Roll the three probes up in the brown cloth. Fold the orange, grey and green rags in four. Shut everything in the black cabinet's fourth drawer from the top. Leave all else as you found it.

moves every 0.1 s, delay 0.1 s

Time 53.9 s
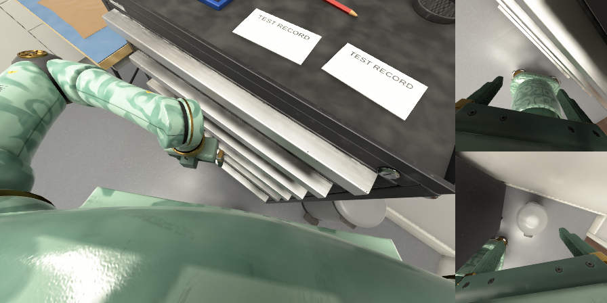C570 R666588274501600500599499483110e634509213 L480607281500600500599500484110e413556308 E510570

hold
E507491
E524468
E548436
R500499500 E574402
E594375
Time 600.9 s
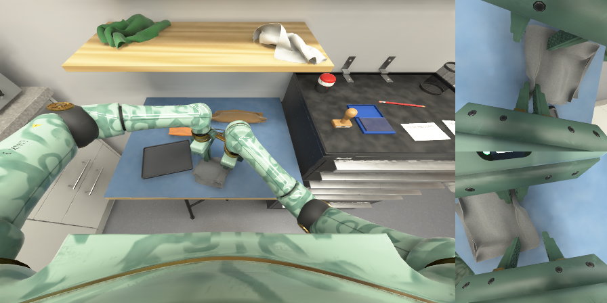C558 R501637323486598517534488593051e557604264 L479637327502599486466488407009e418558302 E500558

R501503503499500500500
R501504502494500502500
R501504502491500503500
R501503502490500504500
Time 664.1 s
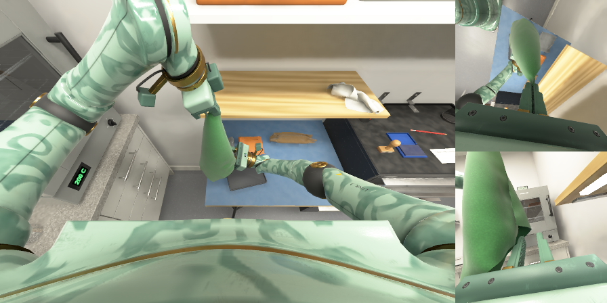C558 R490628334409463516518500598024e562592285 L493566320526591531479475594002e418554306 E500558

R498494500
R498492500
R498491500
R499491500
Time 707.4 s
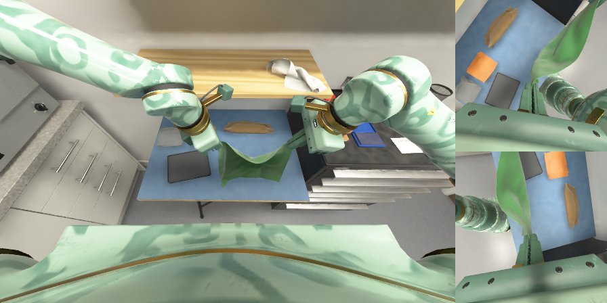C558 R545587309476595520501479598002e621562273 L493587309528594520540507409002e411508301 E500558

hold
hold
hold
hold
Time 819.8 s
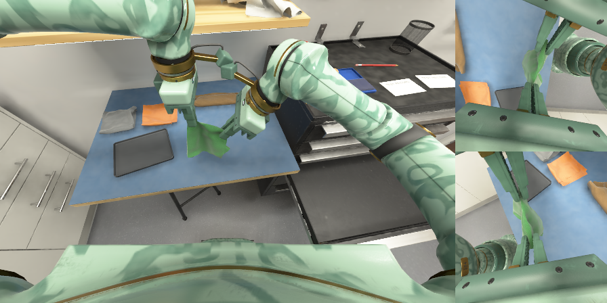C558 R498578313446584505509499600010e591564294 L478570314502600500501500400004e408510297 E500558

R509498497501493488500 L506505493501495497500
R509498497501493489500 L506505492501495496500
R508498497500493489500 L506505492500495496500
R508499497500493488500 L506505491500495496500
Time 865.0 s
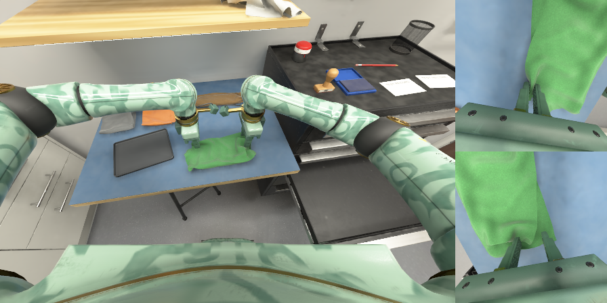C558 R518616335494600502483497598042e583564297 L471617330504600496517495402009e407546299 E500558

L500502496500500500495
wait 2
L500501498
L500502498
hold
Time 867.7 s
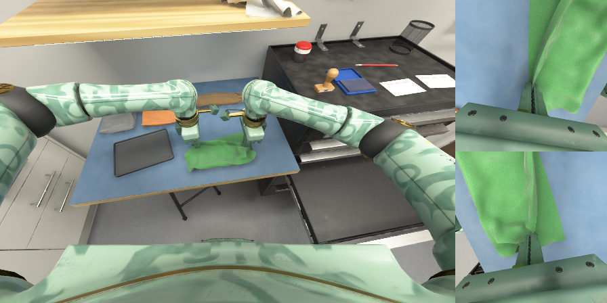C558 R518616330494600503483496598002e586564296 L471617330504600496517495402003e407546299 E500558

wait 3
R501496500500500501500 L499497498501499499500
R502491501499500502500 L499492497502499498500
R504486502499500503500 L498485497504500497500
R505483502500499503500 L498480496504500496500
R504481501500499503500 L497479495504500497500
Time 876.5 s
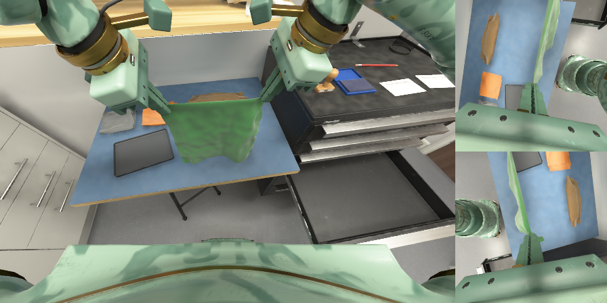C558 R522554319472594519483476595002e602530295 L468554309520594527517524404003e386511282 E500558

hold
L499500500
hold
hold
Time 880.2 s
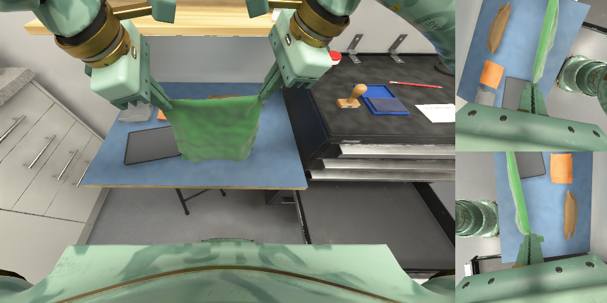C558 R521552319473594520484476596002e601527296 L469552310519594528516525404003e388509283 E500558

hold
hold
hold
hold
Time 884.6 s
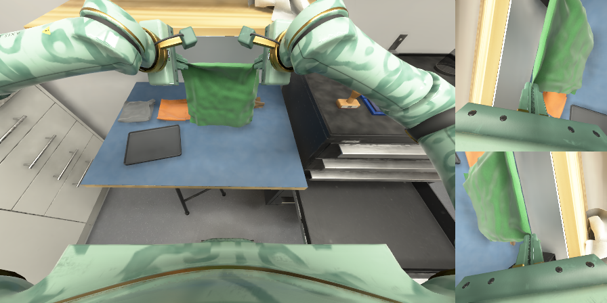C558 R522555355479557579500419559002e599549295 L470555355521558579500581441003e391531290 E500558

L499499499
hold
hold
hold
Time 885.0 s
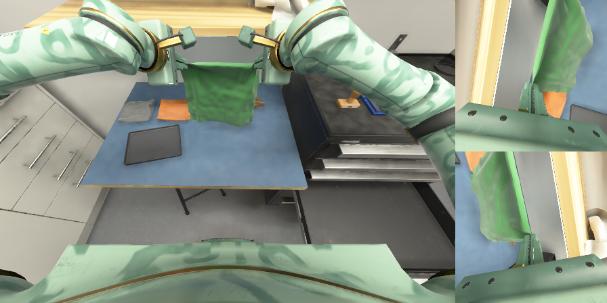C558 R522555355479557579500419559002e599549295 L470555355521558579500581441003e390531290 E500558

hold
hold
hold
R500504498499500500500 L501504498499500500500
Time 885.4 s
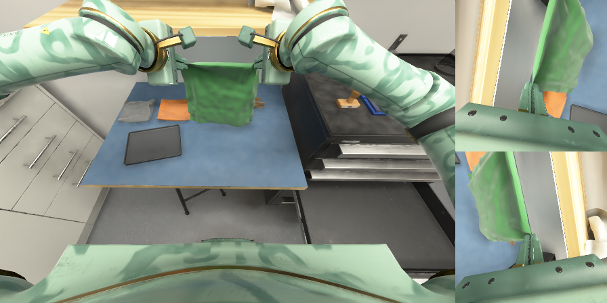C558 R522555355479557579500419559002e599549295 L470555355521558579500581441003e390531290 E500558

R500509497498499500500 L501509497498500500500
R500514494497499500500 L500514495497500500500
R500517492496500500500 L500516493496500501500
R500519490495500500500 L500518490495500501500
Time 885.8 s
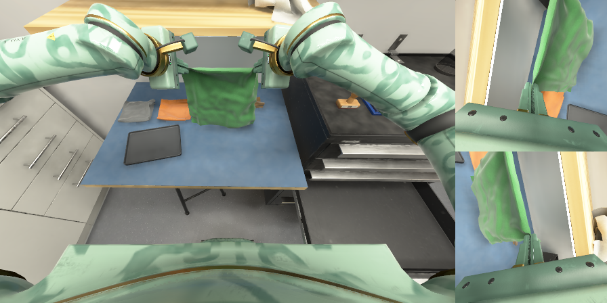C558 R522558354479560577500421561002e599550295 L470558354521560577500579439003e390532290 E500558

R500517489494500499500 L501517489495500500500
R500516487494500499500 L500517487494500500500
R500515485494500500500 L500516485494500500500
R500515484494500500500 L500515484494500500500
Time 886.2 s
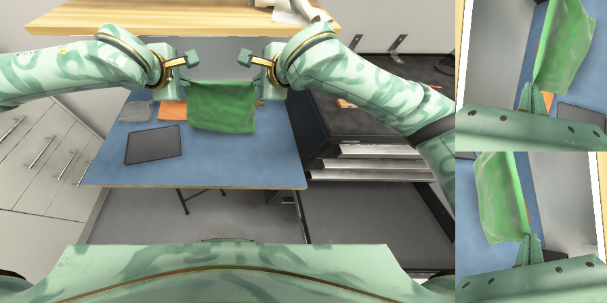C558 R522566350479566573500426567002e600552294 L470566350520566573500574433003e390535290 E500558

R500514484494500500500 L500514483494500500500
R500515483494500500500 L500514483494500500500
R500515482494500500500 L500514483494500500500
R500514483494500500500 L500514483494500500500
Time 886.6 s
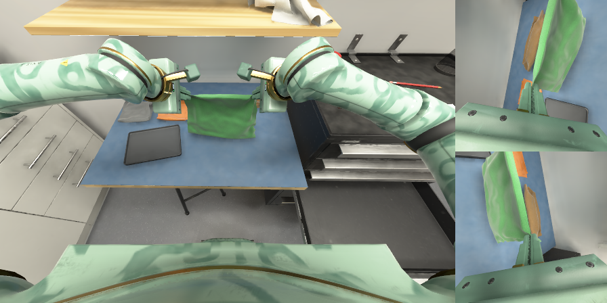C558 R522573343479571567500432573002e601554292 L470573343521572567500568427003e389536289 E500558

R500514484494500500500 L500514483494500500500
R500514484494500500500 L500514484494500500500
R501514484494500500500 L500515484494500500500
R501514484494500499500 L500514484494500500500
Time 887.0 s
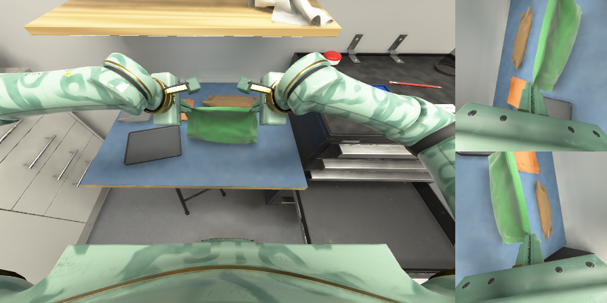C558 R522579336479577560500438579002e602555291 L470579336521577560500562421003e388537288 E500558

R500515484494500499500 L500514484494500500500
R499515484494500500500 L501514484495500500500
R500514483494500500500 L501515484495500500500
R501513484495500500500 L500514484495500500500
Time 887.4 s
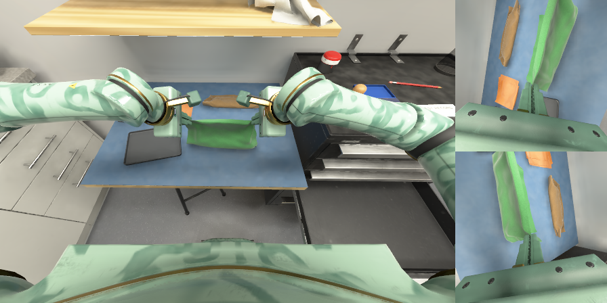C558 R522585329479582554500445584002e603557290 L470585329521582554500555417003e388539288 E500558

R500514484495500500500 L500514484494500500500
R500515484495500500500 L500514484495500500500
R500515485495500500500 L500515484495500500500
R500515485495500500500 L500515484495500500500
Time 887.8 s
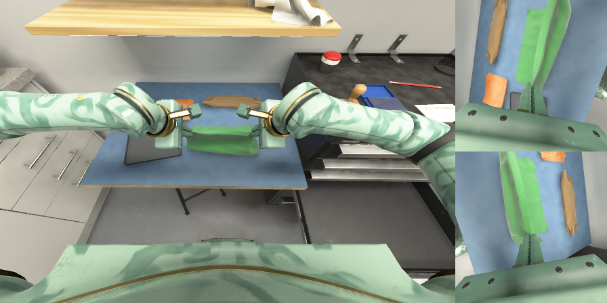C558 R522591323479586547500451587002e603559289 L470591323521586548500549413003e388542287 E500558

R500514484496500500500 L500514485495500500500
R500514484496500500500 L500514485496500500500
R500515485495500500500 L500515485496500500500
R501515485495500500500 L500515485496500500500
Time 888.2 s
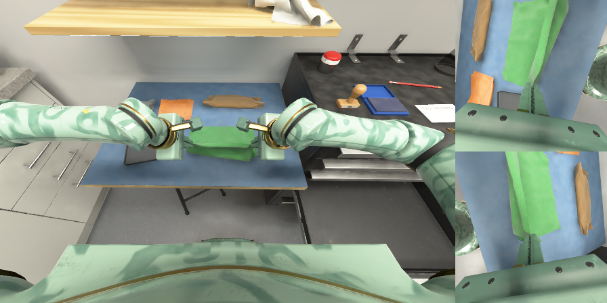C558 R522598316479588542500457590002e604562287 L470598316521588542500543410003e387545286 E500558

R501515484496500500500 L500515484495500500500
R500514485496499500500 L500514484496501500500
R500514485496499500500 L500514485496501500500
R500514484496500500500 L500514485496500500500
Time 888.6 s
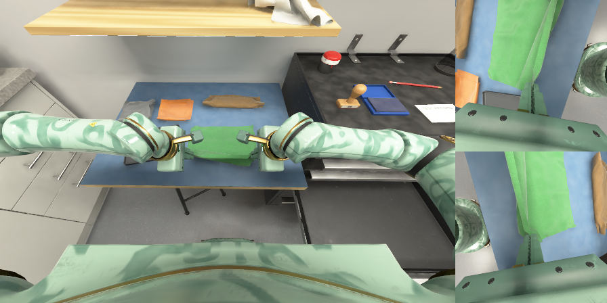C558 R522604310479591536500463593002e604565285 L470604310521591536500537407003e387548286 E500558

R500514484497500500500e500512494 L500514484497500500500
R500514485497500500500e499512494 L500514484497500500500e501506500
R500513486497500500500e500510494 L500514485497500500500
R500510488497500500500 L500510489497500500500
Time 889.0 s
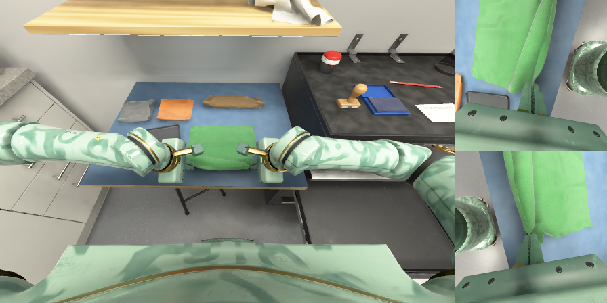C558 R522610303479592532500468595002e605570282 L470610303521593532500532405003e387551285 E500558

R500508490 L500507491
R500505495499500500500 L500504494
hold
hold
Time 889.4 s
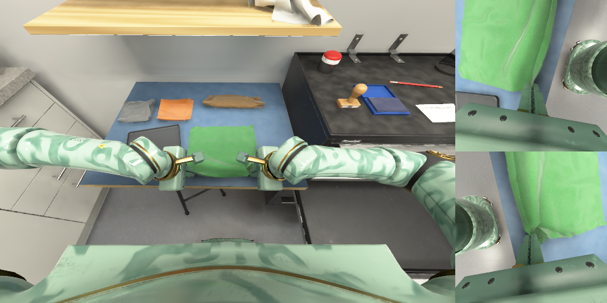C558 R522614300479593529500470595002e605572280 L470614300521593529500530405003e387553284 E500558

hold
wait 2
L500500499499500501500
L500500499498499501508
L501501498497499501500
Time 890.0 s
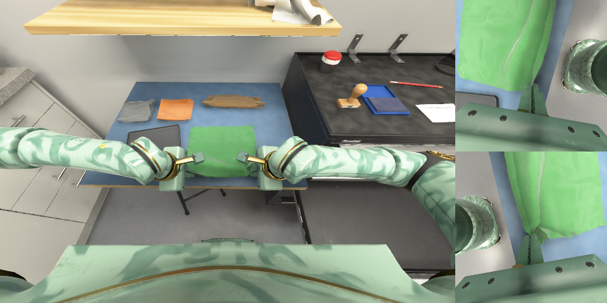C558 R522614300479593529500470595002e605572280 L470614299520594528500529404004e388553284 E500558

L501501497496499502505
L500501496495499503500
L500501496495499503505
L500501496494500502500
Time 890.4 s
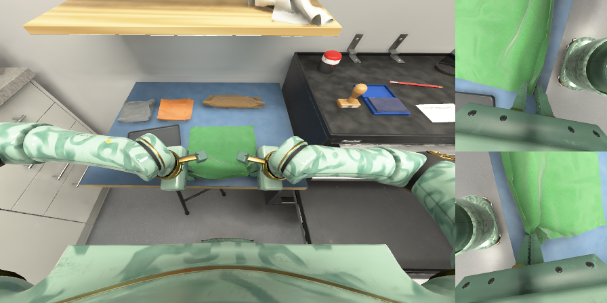C558 R522614300479593529500470595002e605572280 L470614298517596523501523403021e390552286 E500558

L500502496493500502503
L500502497494500502500
L500501498496500501500
hold
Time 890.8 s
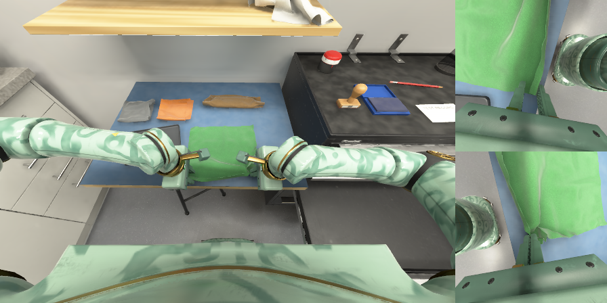C558 R522614300479593529500470595002e605572280 L470615297514598514500514401024e391551288 E500558

R500499499
hold
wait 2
L500500498499500501500
L500500496498500501500
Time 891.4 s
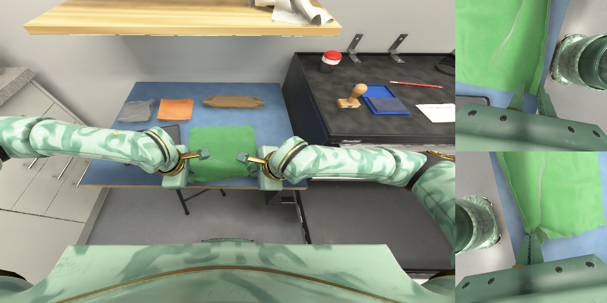C558 R522614300479593529500470595002e605572280 L470615297514598513500513401024e391551288 E500558

L500501493497500501500
L500501491496500502500
L500501490496500502500
L500501491496499501500
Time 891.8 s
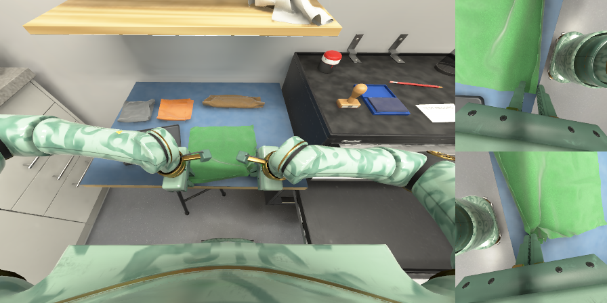C558 R522614300479593529500470595002e605572280 L470616294512599509500509400024e393551289 E500558

L500501493496500501500
L500501494497500501500
hold
hold
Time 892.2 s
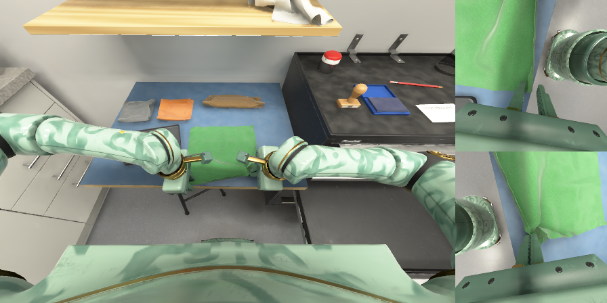C558 R522614300479593529500470595002e605572280 L470616291510599504500504400024e394550290 E500558

hold
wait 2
L501491500
L502483500499500500500
L504478502
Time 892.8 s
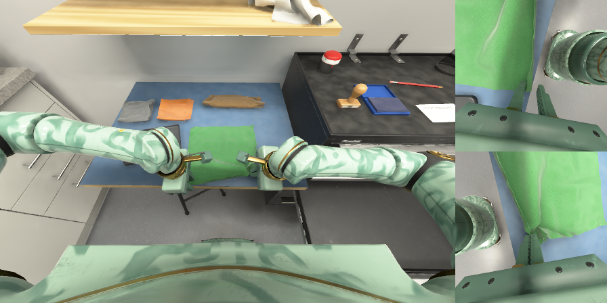C558 R522614300479593529500470595002e605572280 L471614291510599504500504400024e394550290 E500558

L506478504499500500497
L509482508499500499500
L512488513499500498500
L516491518499500497500
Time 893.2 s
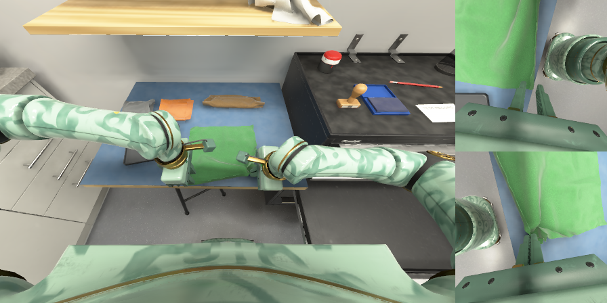C558 R522614300479593529500470595002e605572280 L474606294511599502500502400021e396543293 E500558

L519492522499500497497
L522493526500500497500
L524494528500500497500
L525495528499500497500
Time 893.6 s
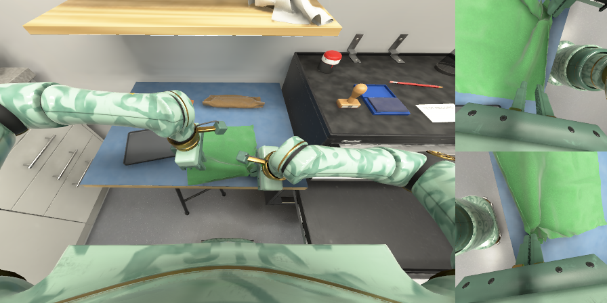C558 R522614300479593529500470595002e605572280 L482603304515599501500501400018e401542297 E500558

L525496528499500497496
L525498526500500496500
L526499523500500496500
L527500521
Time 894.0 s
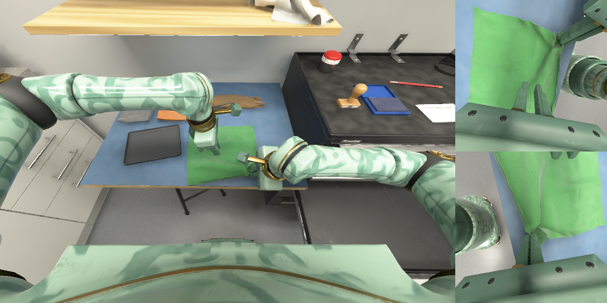C558 R522614300479593529500470595002e605572280 L493602315520598499500499400014e410543301 E500558

L528502520500500498500
L531504520500500498500
L533505519500500497500
L533507518500500497500
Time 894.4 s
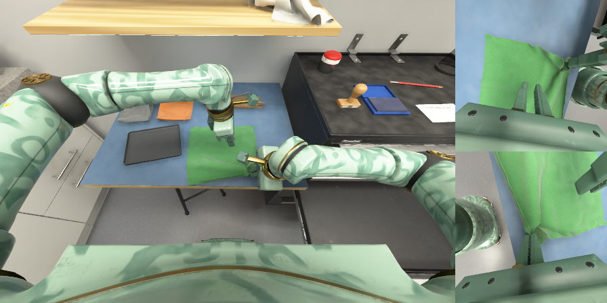C558 R522614300479593529500470595002e605572280 L505603324522597498500498400014e422545305 E500558

L532510517500500498497
L527511515500500498500
L524512512500499498500
L517515507500499498500
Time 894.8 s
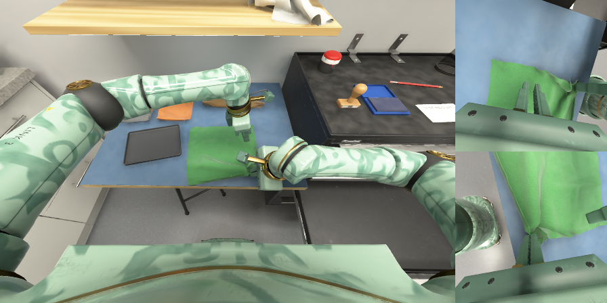C558 R522614300479593529500470595002e605572280 L518607331525597496500496400011e436549306 E500558

L511518503500500498500
L504519501
L502517500
L501510499
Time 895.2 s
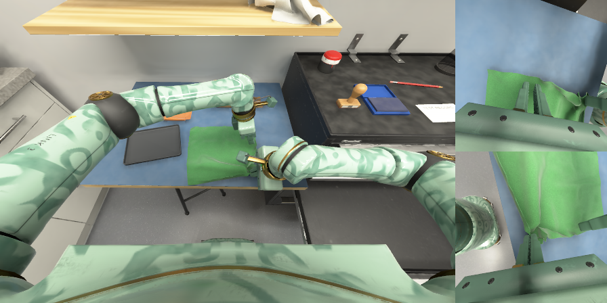C558 R522614300479593529500470595002e605572280 L522614333527596496500496400011e442554305 E500558

L500503500
hold
hold
L500500499
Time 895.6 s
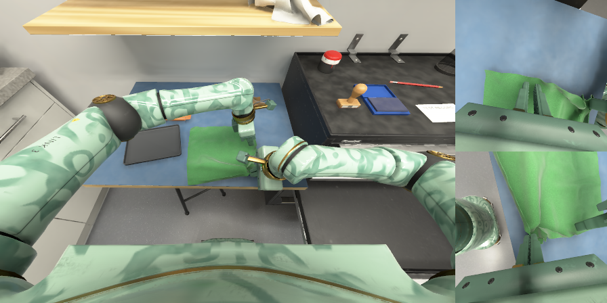C558 R522614300479593529500470595002e605572280 L522616333527596496500496400011e443556304 E500558

L500501499
L500502499
L500503500
L500503500
L500504499
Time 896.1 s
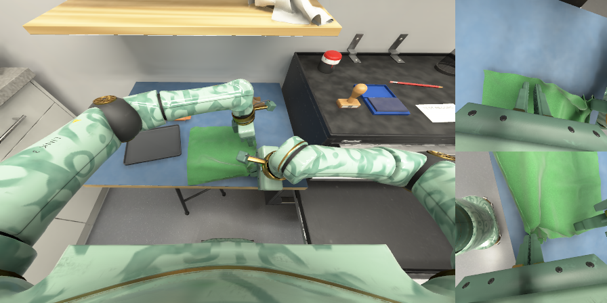C558 R522614300479593529500470595002e605572280 L522617333527596496500496400011e443556304 E500558

hold
hold
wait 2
R500500499499500500500 L500503500
R501500499
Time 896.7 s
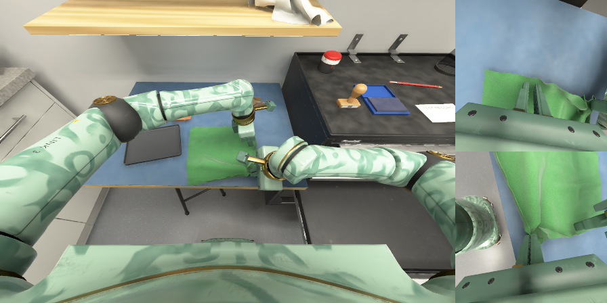C558 R522614300479593529500470595002e605572281 L522617333527596497500497400011e443556304 E500558

R502500498498500499500
R503500496497500499500
R503500495497500499500
R503500495497500500500
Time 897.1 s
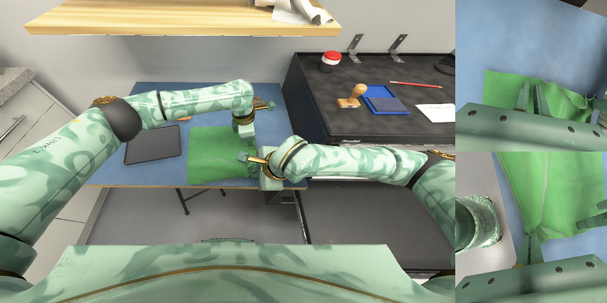C558 R523614299479594526499473596002e605571281 L522617333527596497500497400011e443556304 E500558

R503500495496500500500
R503500495496500499500
R502500495496500499500
R502500495497500499500
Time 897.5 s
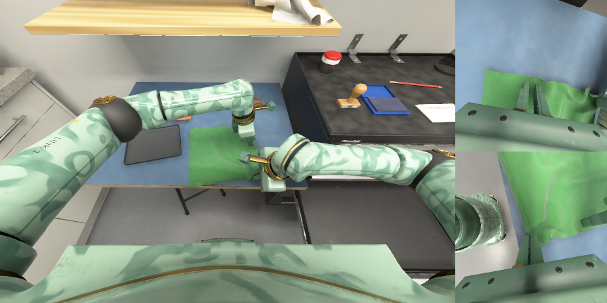C558 R524614297480596522499478597002e606570281 L522617333527596497500497400011e443556304 E500558

R503500495497501500500
R503500495497500500500
R503500494496500499500
R503500495496500499500
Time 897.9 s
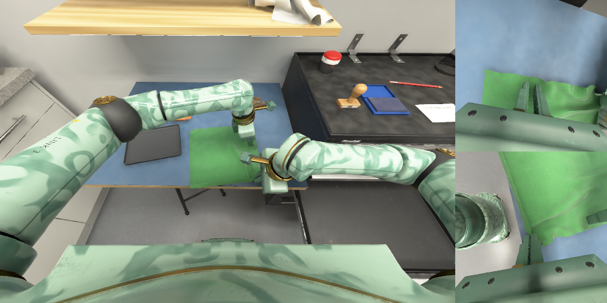C558 R525614294481597517500482598002e607569281 L522617333527596497500497400011e443556304 E500558

R503500495496500500500
R503500495497500500500
R502500495497500499500
R502501495496500499500
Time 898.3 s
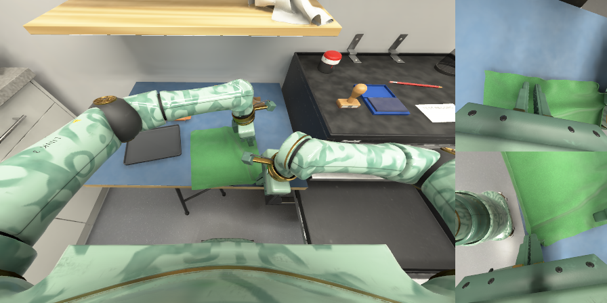C558 R526614292481597512500487599002e608569280 L522617333527596497500497400011e443556304 E500558

R503500495496500499500
R503500494496500500500
R503500494497500500500
R500500500500500500500
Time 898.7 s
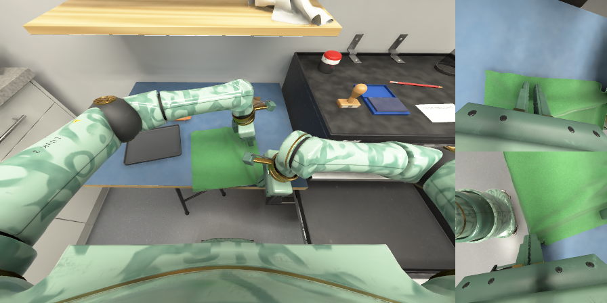C558 R527614290482598508500492600002e608568280 L523617333527596497500496400011e443556304 E500558

R498500501500500500500 L499503500500500500503
R499500500
hold
hold
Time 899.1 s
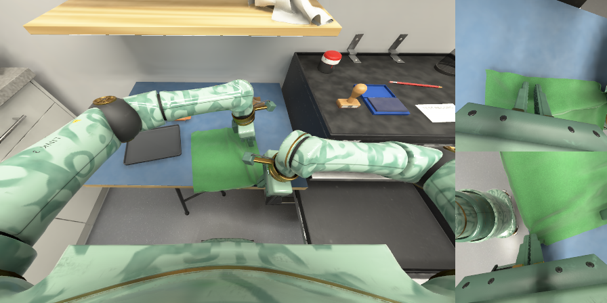C558 R527614290482598508500492600002e608568281 L523617332528596496500496400013e443556304 E500558

hold
R499500498498500498510
R500501498497500497516
R500501499498500496500
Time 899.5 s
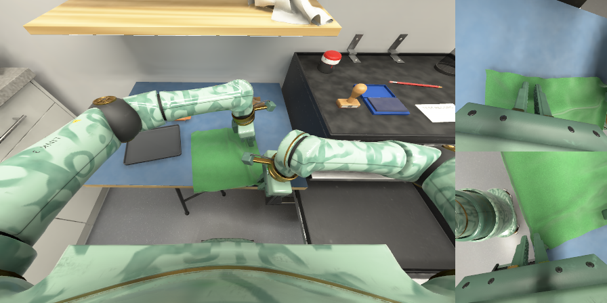C558 R527614290484598506499494600018e607568281 L522617332528596496500496400013e442556304 E500558

R500501497498500496505
R501501497498500497500
R501502498499501498503
R501501498499500498500
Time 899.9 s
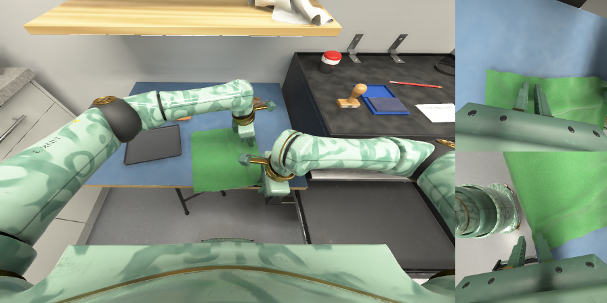C558 R527615289488599503500497600026e605567284 L523617332528596496500496400013e442556304 E500558

R501501498
hold
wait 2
R500500499
R501500497499501499500
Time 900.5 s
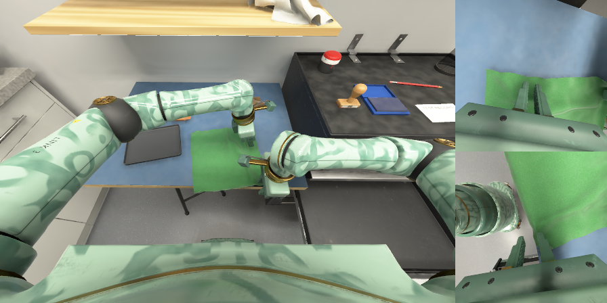C558 R527616288490599502499498600026e605566284 L523617332528596496500496400013e442556304 E500558

R503500495
R503500494499500499500
R504500493499500498500
R503500493499500498500
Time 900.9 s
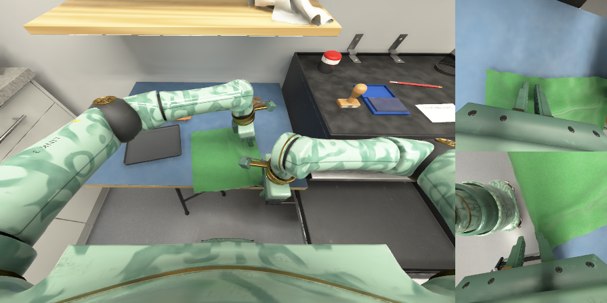C558 R528616286491600501500499600026e605566284 L523617332528596496500496400013e442556304 E500558

R502500494
R502500496499500499500
hold
hold
